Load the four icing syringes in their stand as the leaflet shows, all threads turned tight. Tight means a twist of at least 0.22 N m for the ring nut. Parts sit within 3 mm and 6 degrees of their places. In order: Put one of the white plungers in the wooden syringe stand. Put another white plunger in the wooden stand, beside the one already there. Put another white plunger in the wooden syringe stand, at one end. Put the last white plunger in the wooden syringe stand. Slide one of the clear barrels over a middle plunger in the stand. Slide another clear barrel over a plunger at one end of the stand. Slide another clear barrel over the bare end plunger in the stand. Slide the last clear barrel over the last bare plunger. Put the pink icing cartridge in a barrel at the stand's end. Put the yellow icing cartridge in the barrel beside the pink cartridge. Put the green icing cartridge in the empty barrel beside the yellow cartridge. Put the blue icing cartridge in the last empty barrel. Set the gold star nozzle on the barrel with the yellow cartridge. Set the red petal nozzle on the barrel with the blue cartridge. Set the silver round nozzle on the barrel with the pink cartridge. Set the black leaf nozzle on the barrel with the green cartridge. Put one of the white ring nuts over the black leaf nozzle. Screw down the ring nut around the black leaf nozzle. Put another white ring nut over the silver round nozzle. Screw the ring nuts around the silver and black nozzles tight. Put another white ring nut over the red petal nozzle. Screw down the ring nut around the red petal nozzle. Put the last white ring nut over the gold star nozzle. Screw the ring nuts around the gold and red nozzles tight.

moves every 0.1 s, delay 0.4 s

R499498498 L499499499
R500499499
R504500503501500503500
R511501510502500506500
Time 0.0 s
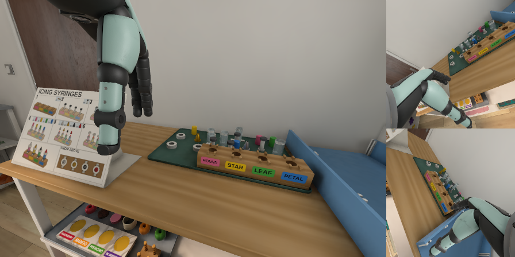C520 R576517283500600500492500600081t513490603i518589604m503590605e617511209 L484510285500600500508500400081t513510603i518411604m503410605e417494249 E495497

R516504518502499510500
R517510526501498513500e520530531
R511516535500497513500e518536543
R499521545499495512500e511537555
R482525551498492509500e501535566
R462524553498489506500e489527570
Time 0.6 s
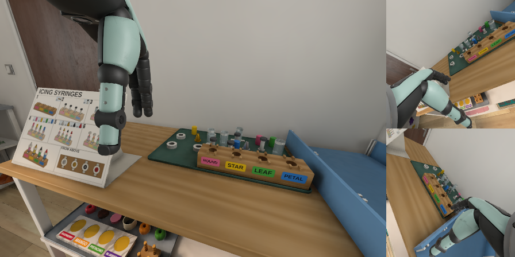C520 R581519290488599502491497600081t513490603i518589604m503590605e624520217 L484510285500600500508500400081t513510603i518411604m503410605e417494249 E495497

R440519550499487500500e474516573 L498498498
R426515543501487495500e462505569
R418510533503487491500e454494560 Le501501502
R419505522505487489500e450487550
R427502512506489488500e451483537 Le500501503
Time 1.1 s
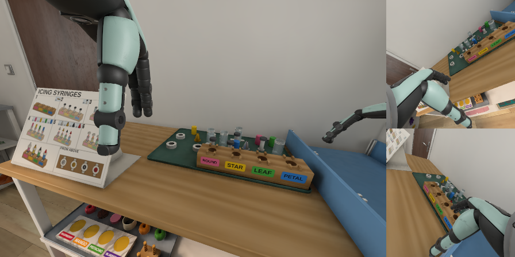C520 R571532316471596494477499597081t513490603i518589604m503590605e621535251 L484510285500600500508500400081t513510603i518411604m503410605e416494248 E495497

R439499505507492488500e456481525
R455499501506494490500e466488517
R473498500505496494500e479492509
R488498499e490496504
Re496501503
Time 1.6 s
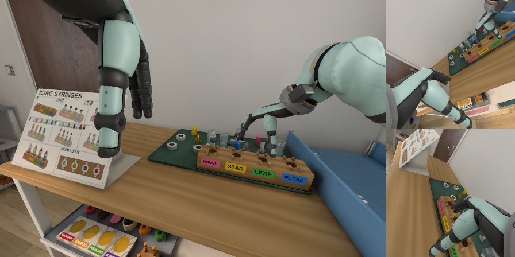C520 R529537331494600496454501589081t513490603i518589604m503590605e597528276 L484511285500600500508500400081t513510603i518411604m503410605e417494248 E495497

hold
hold
hold
hold
hold
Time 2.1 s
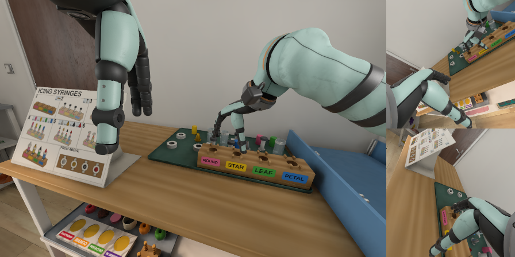C520 R522536331500600500451500587081t513490603i518589604m503590605e591525277 L484510285500600500508500400081t513510603i518411604m503410605e417494248 E495497

R500497498
R500496497
hold
hold
hold
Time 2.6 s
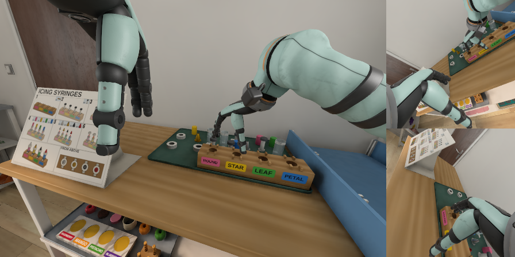C520 R522536331499600500451500587081t513490603i518589604m503590605e591525277 L484510285500600500508500400081t513510603i518411604m503410605e417494248 E495497

B503499497
B512496491
B522492482
B531488474
B540485468
R502499501500500500500 B547482462
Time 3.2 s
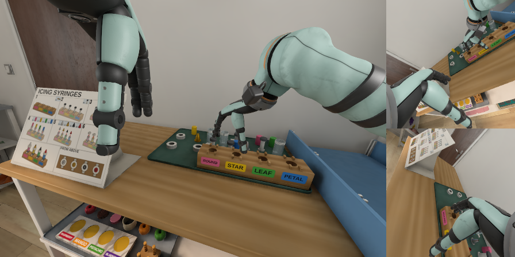C520 R522536331500600500451500587081t513490603i518589604m503590605e592525279 L484510285500600500508500400081t513510603i518411604m503410605e418494251 E495497

R501498499 B551480458
B553479456
B554479455
B553480456
B549481459
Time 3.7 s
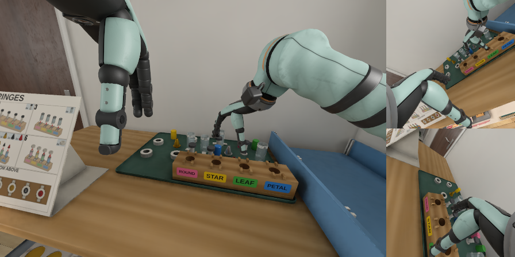C520 R522536331500600500451500587081t513490603i518589604m503590605e594525279 L484510286500600500508500400081t513510603i518411604m503410605e420494253 E495497

B544483463
B537486470
B528489477
B518493485
R498497496 B508498493
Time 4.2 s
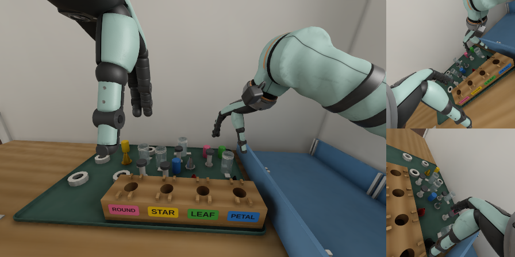C521 R522536330500600500451500587081t513490603i518589604m503590605e591524276 L484510285500600500508500400081t513510603i518411604m503410605e417493247 E495497

hold
hold
hold
hold
hold
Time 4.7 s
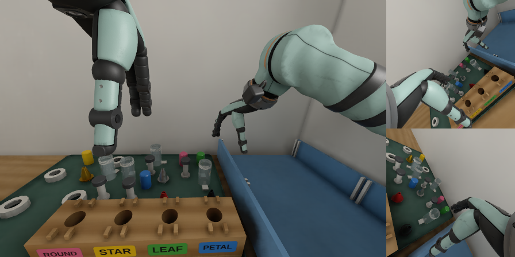C521 R522536330500600500451500587081t513490603i518589604m503590605e591524277 L484510284500600500508500400081t513510603i518411604m503410605e417493247 E495497

hold
hold
hold
R500491497e498496500 L500492497e500487487
R500482497501500500500e497487496 L500483496501500500500e500471473
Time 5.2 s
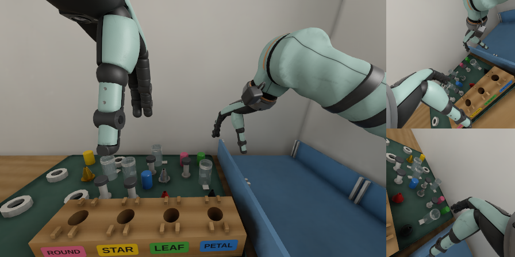C520 R522536331500600500451500587081t513490603i518589604m503590605e591525277 L484510285500600500508500400081t513510603i518411604m503410605e417494248 E495497

R500477495e496480494 L500477494e500466473
R500482497e496483496 L499482496e501471483
R499493501499500500500e495493500 L499492502e501483492
R499502505 L499500506499500500500e501495499
L499502506e501501502
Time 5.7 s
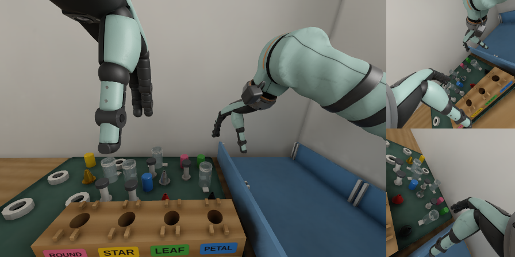C519 R522536333500600501451499587081t513490603i518589604m503590605e590524278 L484511287500600501508501400081t513510603i518411604m503410605e417488241 E495497

R500499501
L500497496
hold
R497496498t500505501i500495501m500495500
R493496504500499500500t500510501i500490501m500489500
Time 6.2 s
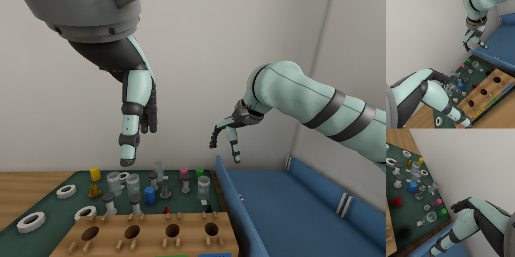C517 R521541339500600499451500587081t513490603i518589604m503590605e589529282 L483516293500600500508500400081t513510603i518411604m503410605e417491243 E495497

R486503510501497500500t500511501i500488501m500488500
R477516516501495500500t500513500i500488500m500488500
R472526520500495499500t500512500i500489500m500488500
R470531521500495500500t500511500i500490500m500489500
R469533521501494500500t500509500i500495500m500496500
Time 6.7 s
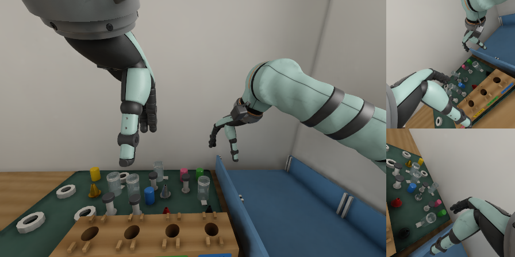C517 R519541340500600500450500586073t513496605i518581606m503583605e586530285 L483515293500600500508500400081t513510603i518411604m503410605e417491243 E495497

R469532521502494500500t500501500i500499500m500499500
R472531519501495501500t500504500i500496500m500498500
R479529514501496501500t501516497i500488498m500493499
R486524509501497500500t500501500i500498500m500499500
R493515504i500502500m500499500
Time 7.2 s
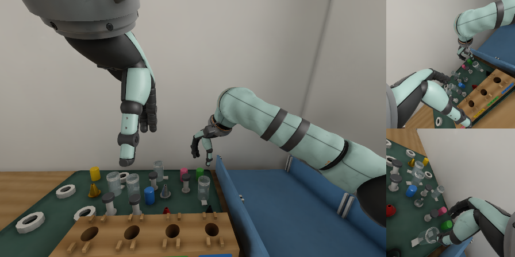C517 R504557352501600499441501581044t513512605i518568606m503569605e571540292 L483515293500600500508500400081t513510603i518411604m503410605e417490243 E495497

R498507500
Ri500503500
hold
Rm500501500
hold
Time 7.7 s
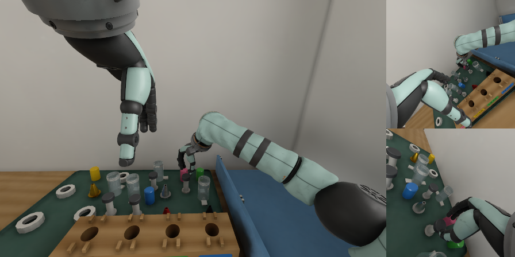C517 R495570358501600500436501577038t513515604i518564605m503566605e564546294 L483515292500600500508500400081t513510603i518411604m503410605e417490242 E495497

hold
R500504501 L496497503500498499500t500495501i500505501m500505500e499505507
R500510502t500503500i500497500m500497500 L490498508500495499500t500490501i500510501m500511500e496509512
R500511501t500505500i500495500m500495500 L482511515500491500500t500489501i500512501m500512500e491516519
R500509499t500505500i500495500 L476525521500487500500t500487500i500512500m500512500e487522524
R500505499t500505500i500495500m500495500 L473533524500485500500t500488500i500511500m500512500e486522520
Rt500502500i500498500m500498500 L473534525500485501500t500489500i500510500m500511500e487518514
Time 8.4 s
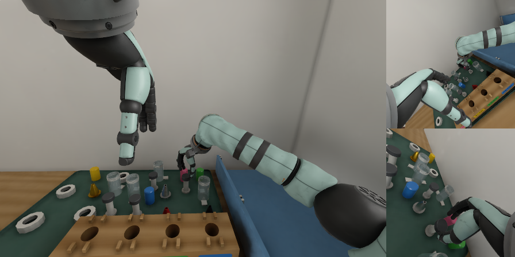C517 R495572359500600500437500577041t513513605i518566605m503566605e564548295 L482515294501600500510500401081t513508604i518414605m503413605e416492245 E495497

R501498498t501509498i500494499m500497499 L473534524501485501500t500490500i500506500m500504500
R501496497t502522493i499486496m500493498 L473534523501485500500t500499500i500501500m500501500
R500490496500499500500t503533486i499478492m500489496 L473534524500485500500t500496500i500503500m500502500
R500481493500497500500t503528489i499479493m500491497 L472534525500486500500t501484497i500512498m500508499
R498475478500492501500t503526491 L472535525500486500500t500498500i500502500m500501500
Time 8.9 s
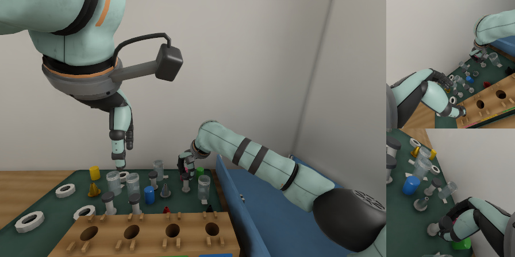C517 R495575359500600500437500577030t513518605i518560605m504560605e565549294 L468530306501600500535500406046t513490605i518432606m504431605e409501252 E495497

R496471462500486500500t503523492i500482495m501493498 L473535524500485501500t500503500i500498500m499500500
R496471454500482500500t502519494i500485496m501495499 L474534524501485501500m500498501
R496472451500480500500t502514496i500489497m500497499 L474533523501486500500m500499500
R495473451499480500500t501509498i499492499m500498500 L479531519501488500500
R494474450499480500500t501506499i499494499m500499500 L485527514501491501500
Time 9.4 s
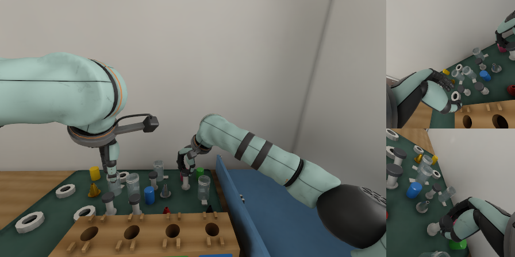C517 R495567352500600501430499571024t512522604i517559605m503557604e569545293 L453550321501600499560499420031t513480604i518439605m504435605e405510258 E495497

R495480449499479500500t501504499i500495499 L491519507
R495489449499479500500t501504499i500496499m501500500 L497510502500499500500
R496502457499482500500i500495499 L500503499
R497513469498487500500t501508498i499493498m500499499
R498514482498493500500t501513497i499490498m500497499
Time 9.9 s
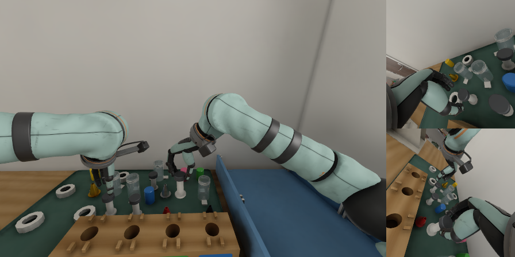C517 R491553323500600502407499538026t512520604i518559605m503558605e575540291 L441569332500600500576500435041t513487604i518434605m503433605e405517264 E495497

R500510493499497500500t502516496i499489497m500496499
R500505497t502518496i500487497m500496499 L500498499
hold
Rt502516496i500488497
Rt502513497i499490498m500497499
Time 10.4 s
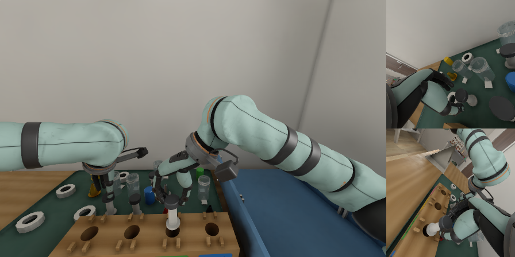C517 R490557310500600501402500519026t513520604i518559605m504558605e577545291 L441570332500600500576500435041t513487604i518434605m503433605e404518264 E495497

Rt501509498i499492498m500498499
Rt501507499i499494499m500499500
R501499499t501505499i499495499 L501498499
Rt501504499m500499500 L501497498
R501498500t501504499i500496499m500500499
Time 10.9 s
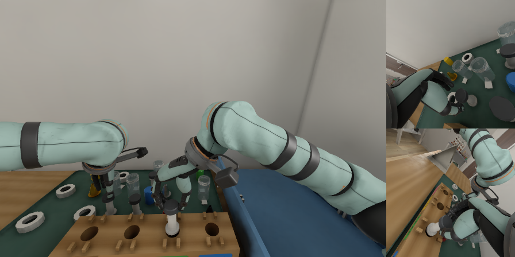C517 R490558310500600500402500518025t513521604i518559606m503558605e577545292 L441570332500600500576500435041t513487604i518434605m503433605e404518264 E495497

Rt501504499
Rt501506499i500495499
Rt501510498i500493498m500498500
Rt501513497i499491498m500497500 E507509
E526532
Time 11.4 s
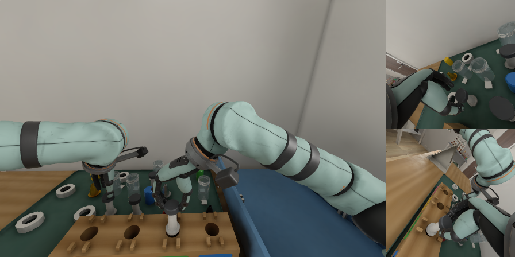C517 R490558310500600500402500518027t513520605i518559605m503558604e578545292 L441570332500600500576500435041t513487604i518434605m503433605e404518264 E495497

Rt501513497i499490498 E549561
Rm500497499 E565581
E566581
R500499498 E548560
hold
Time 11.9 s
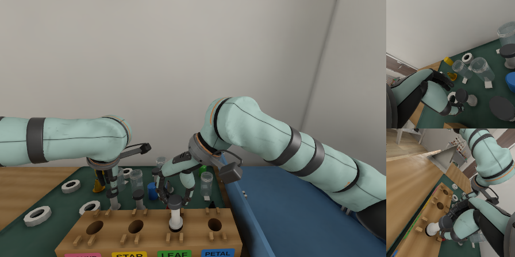C521 R495557310500600500403500524025t513521604i518559605m503557605e581543287 L447568335500600500572500431041t513487604i518434605m503433605e407516269 E498501

hold
hold
hold
hold
hold
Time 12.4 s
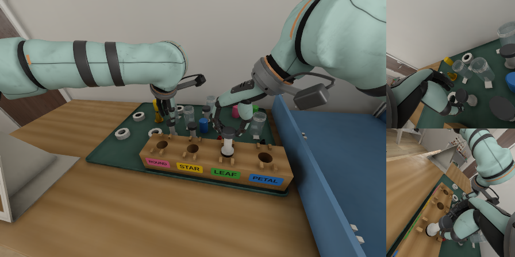C540 R516550311500600500412500547025t513521604i517559605m503557604e594536267 L476561346500600500552500415041t513487604i518434605m503433605e421509293 E514520

R500499500 L501504501
R499501500t501510498i500492498m501498500 L501510503t500497500i500503500m500503500
R499504500t501509498 L500511502t500494500i500505500m500505500
R500506499t501508499i500493499m500499500 L500509500i500505500m500505500
R500511498t501507499i500494499 L500505499t500495500i500505500m500505500
R500516498t501506499 Lt500499500i500502500m500502500
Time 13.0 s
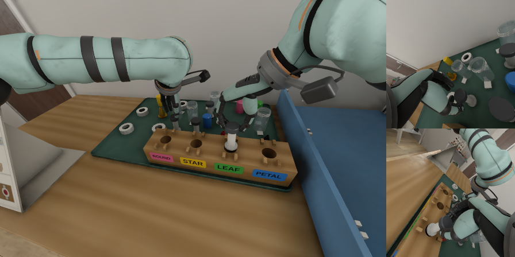C540 R517550311500600500412500548025t513521604i518559605m503557605e594536266 L477563348500600500552500414040t513487604i518435605m503434605e422510295 E514521

R500520499t500505499i499495499 Lt500490498i500507499m500503499
R500521499t500503499i499497499m501500500 L500497498t502478493i499514496m500506498
R500516499t500501500i500499500m501500500 L500491498t502479494
R500510498t501500500i501501500m500501500 L502483496t502484496i499512497m500504499
R500504498t500499500i501501500m499501500 L506472489501503500500t502484495i500513496
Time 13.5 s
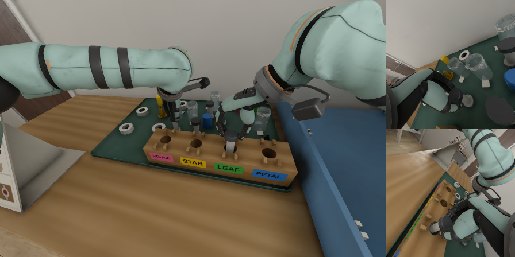C540 R516558311500600501412500548026t513520605i518559606m503557605e596541266 L477566348500600500552500414028t513481604i518440605m503440605e422511295 E514521

R500498499t500499500i500502500m499502500 L510464481501507500500t501486496i500511497
R500491499t500498500i500503500m500503500 L513461475500510500500t501488497i500510497m500503499
R500484501500501500500t500498500m500503500 L514463471499511500500t501489497i500509498
R499480511500505500500t500494500i500505500m500506500 L518471467500512500500t501488497
R496480523500510500500 L520480463500514500500t502487496i499510497
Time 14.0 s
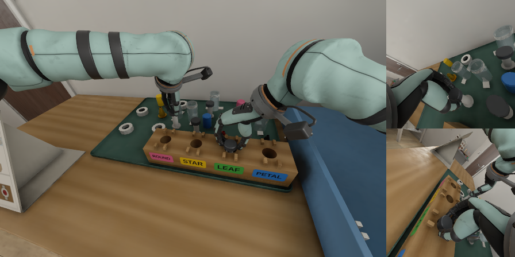C540 R516563311500600500412500548029t513518605i519561606m503559605e596545266 L480555344501600501547500412025t513478604i518441605m503441604e421506292 E514521

R495488535500515500500t500496500i499503500m500504500 L522489461499515500500t502484496i499513497m501505499
R494497544500518500500 L521498461499515500500
R493501548501520499500 L517508469499512500500
R493501548502521499500 L511516480499507500500e504508508
R493501548502521500500 L505515490500504500500t501486496i499511497m500504499
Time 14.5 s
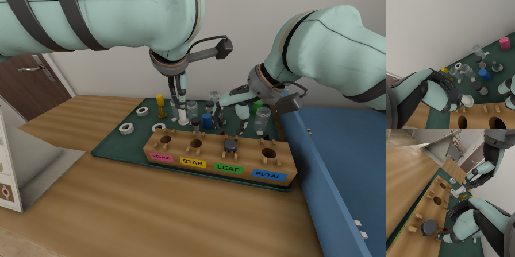C540 R515555321500600499420500560041t513513605i518566606m503565605e590538269 L490542326500600501524501403025t513479604i518441605m503441604e422499287 E514521

R493501548501520500500 L502509496t501492498i499507498m500502499
R493501547502520500500 Lt501493499i500506499m500502500
R493501545502520500500 L500500498i500506499m500501500
R495504537502517500500
R497509527502512499500
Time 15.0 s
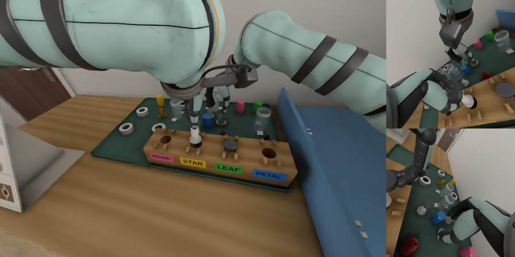C540 R512556348500600498447501585042t513512605i517566606m503566605e571534276 L495549316500600501511501401025t513479604i518441605m504442605e423500288 E514521

R499509514502507499500
R500507504 Lt501494499i499505499
hold
R502501498 Lt501495499
Li500504499m500501500
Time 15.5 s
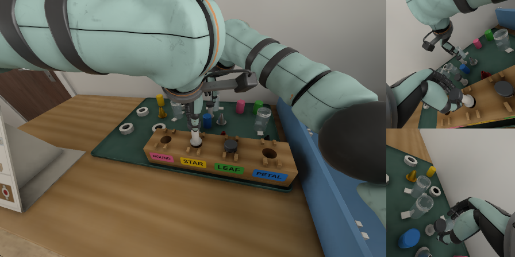C540 R509560366500600499471501596042t513512605i517566606m503566605e545532277 L495549316500600500511500401026t513480605i518441605m503442605e423500288 E514521

R500499496501501500500 Lt500495499
hold
R502499496500500500500 Lt500494499i500505499
R502498497
hold
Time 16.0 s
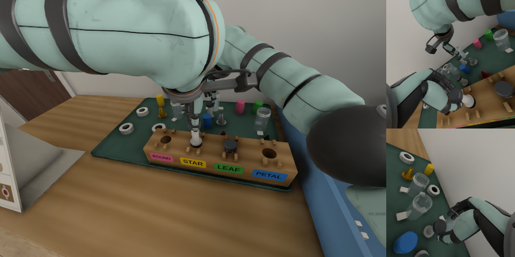C540 R509561367500600500472500596042t513512605i517566606m503566605e544533278 L495549316500600500511500401026t513480605i518441605m503442605e423500288 E514521

hold
hold
R501499496
R501502495
R502507494 L500499498
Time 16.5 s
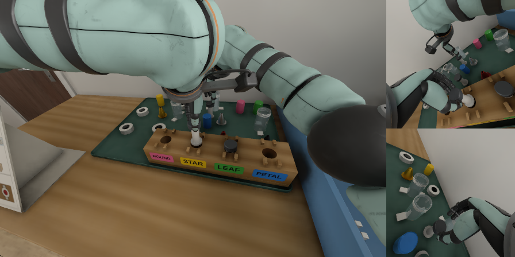C540 R509561367500600500472500596042t513512605i517566606m503566605e544533278 L495549316500600500511500401026t513480605i518441605m503441605e423500288 E514521

R502509494t500507500i500495500m500495500 L500501498
R501509496 L500504499
R501506497i500494500m500495500 L500509499
Rt500505500i500495500m500495500 L500514498
R501500497t501509498i500493498m500498499 L500518498
Rt502520494i500487496m500494498 L501521498
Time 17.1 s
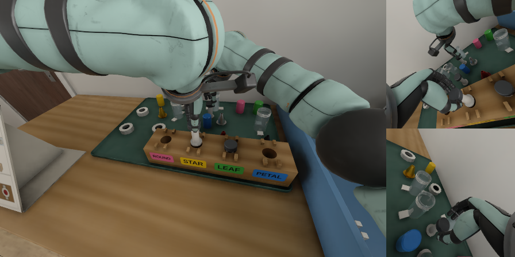C540 R509565366500600500472500596037t513515605i517564606m503564605e549536279 L495550316500600501511500401026t513480605i518441605m503441605e423501288 E514521

R502494496t502523493i500485496m501494498 L501518499t500497500i500502500
R502486495t502519494i499486496 L501510499t501500500i500500501m500501500
R504475490500497500500 L500503498t500501500i500499500m500499500
R508463481500494500500t501516495i499488497m500495499 Lt500502500i500498500m500498500
R513462471500491500500t501515496e536486496 L501494499t500502500i500498499m500497500
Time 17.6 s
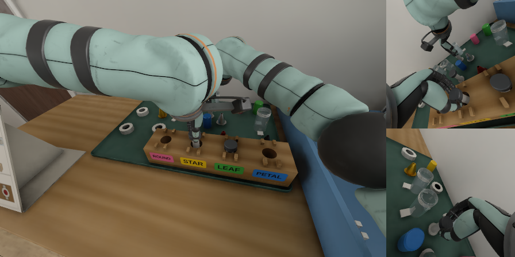C540 R509566366500600500472500596025t513522604i518559605m503559604e550536279 L495560316500600501511501401026t513480605i518441605m503441605e424504291 E514521

R518471462500487501500t501513497i500489498m500496499 L501487499t500503500i500497500m500496500
R522480456500484501500t501512497i499490498m500497499 L501483507500502500500t500504500i500496500m500496500
R523486453499483500500t501510497i499492498 L501483522500505500500t500505500i500496500m500495500
R523490452498482500500t501509498i499493498m500498499 L501489536500507500500
R522491452498482500500t501507499i500494499m500499500 L500497544500508500500
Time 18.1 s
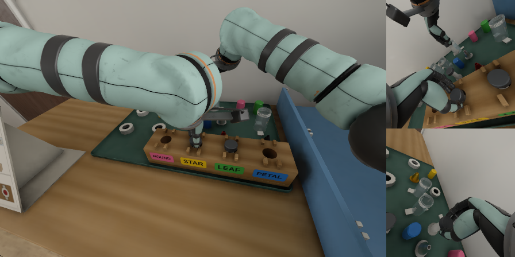C540 R513551357501600501462499592025t513522604i518559605m503558605e566530276 L495561316500600500511500401031t513482605i518439605m503439605e423504291 E514521

R522490452498482500500t501509499i500493499 L500505542500508500500
R523490451498482500500t501511497i500492498m500498499 L500511533501507500500
R523491451499482500500t501510497 L500512521501505500500
R522494451499482500500t501508498i499494498m500498499 L500509509
R519501457498484500500t501507499 L500505502
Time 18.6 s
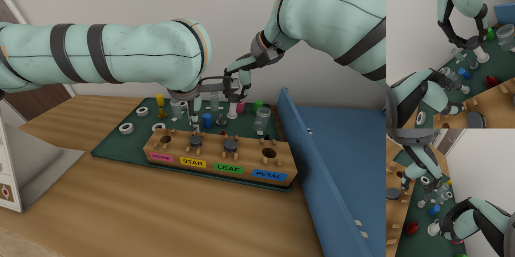C540 R525545332500600502434499575026t513520604i518559605m503559605e592532267 L495556332500600499500499400041t513487605i518434605m503434605e421512295 E514521

R515511468498488500500t501511497i499492498
R509515481498493500500t501516496i500489498m501496499
R504513491
R500507496499499500500i500488497
R499502498t501514496i499489497m500496499
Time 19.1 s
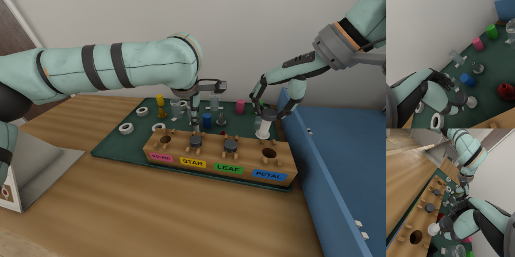C540 R537545306500600502414499551026t513520604i517559605m503558604e607536255 L495561341500600500494500400041t513488605i518434605m503434605e421516298 E514521

Rt502512497i499490498
Rt502511497i499492498m500497499
hold
Rt501510498m500498500 L499501499
L498506499
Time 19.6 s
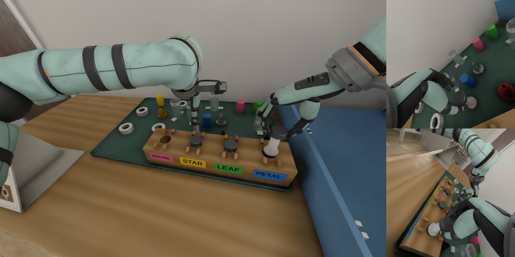C540 R538549304500600501412500548025t512521604i518559605m504558605e610539253 L495561341500600500494500400041t513488605i518434605m503434605e421516297 E514521

Rt501511497 L498509499t500493500i500505500m500505500
L499510499
Rt501511498 L500507498t500493500i500505500m500505500
R500498499t500510498 Lt500496500i500505500m500505500
Lt500491498i499506499m500503499
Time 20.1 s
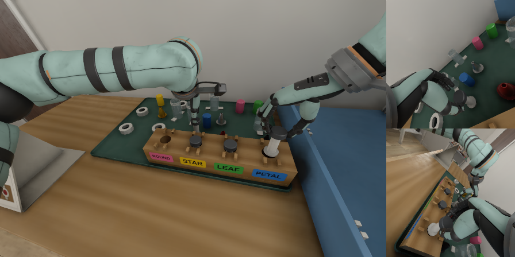C540 R538549304500600500412500548026t513521604i518559605m503558605e609539254 L495563341500600500494500400041t513488605i518434605m503434605e420518298 E514521

Lt501481494i499512497m500506498
Ri500493499 L499494499t501482495
Rt501509498 L498486498t501485496
L494474494501496500500t501488497
Rt501508498i499494498 L488462489501490500500t501489497i500509498
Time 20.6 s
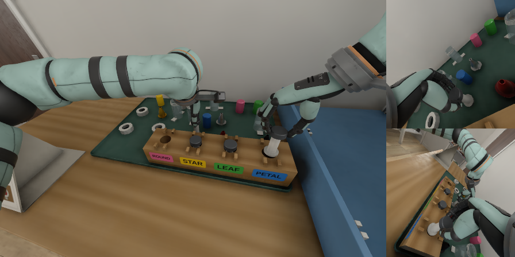C540 R538549304500600500412500548026t513521604i518559605m503558605e609539254 L495566341500600500494500400025t513479604i518440605m503441605e420518298 E514521

Rt501507498m500498499 L483457483500486500500t501490497i500508498m500503499
Rt501506499i499495499m500499499 L479457479499483500500i500509498
Rt501508499i500494499m500498499 L473467474499478500500t501489497
Rt501513497i500491498m501497499 L467482469500473501500t502488497
Rt501516496i500489497m501496499 L468497471500474501500t502486497i499510498m501504499
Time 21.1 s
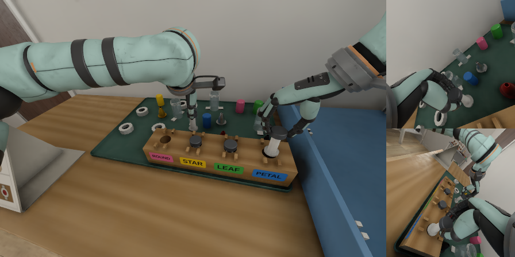C540 R538549304500600500412500548026t513521604i518559605m503558605e609539253 L491554338500600501504501400025t513479604i518440605m503442605e419510293 E514521

Rt501514496 L476510477499480501500
Rt501513497i499490498m500496499 L485515486499487501500
Rt501512497i499491498 L493513493499494501500t501487497
Rt501511497m500497499 L498507497t501491498i500507498m500502500
Rt501510498i499492498 L499502498500499500500t501494499i500505499m500501500
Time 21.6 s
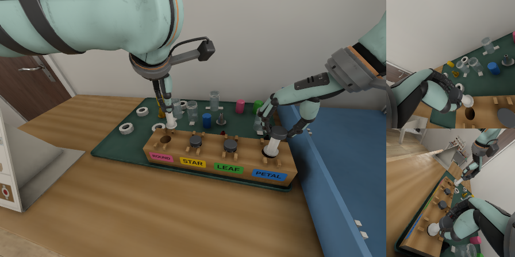C540 R538549304500600500412500548025t513521604i518559605m504558605e610539254 L477544324501600501545500410025t513479604i518441605m503442605e413498283 E514521

Lt501495499
hold
Rt502510498i500493499 Li499505499
R499499500m500498500 L500499500
R498500500 L500500500
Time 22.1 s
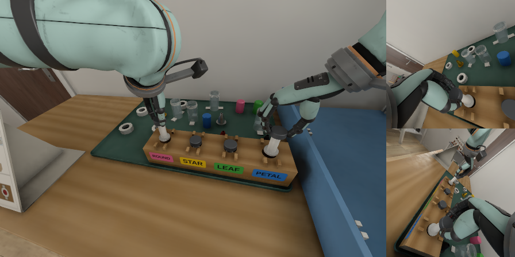C540 R538549304500600500412500548026t513521604i518559605m503558605e609539254 L474549321500600500552500415026t513479604i518440605m504441605e413498282 E514521

R498502500t501509498 L500502499
R499505499t500507498i499494498 L500504499t500494499
R500508499t500506499i499495499m500499500 L500508499
R500513499t500505499 L500513499
R500518499t500507499i500494499m500498499 L500518499
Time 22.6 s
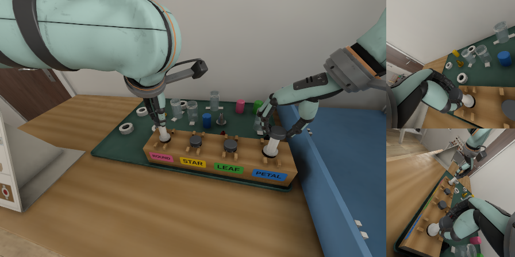C540 R538550304500600500412500548026t513521605i518559606m503558605e609539254 L474550322500600500552500415026t513479605i518440605m504441605e413498283 E514521

R500521499t500508498 L500522498
R500520498t500504499i500497499m500499499 L499518498t500497500i500503500m500501500
R499514498t501500500i499500500m500500501 L499510499t501500500i500501500m500501500
R499506499t500499500i500501500m500501500 L499503499500500500500t500501500i500499500m500499500
R499501499t500498500i500502500m500502500 Lt500501500i500498500m500498500
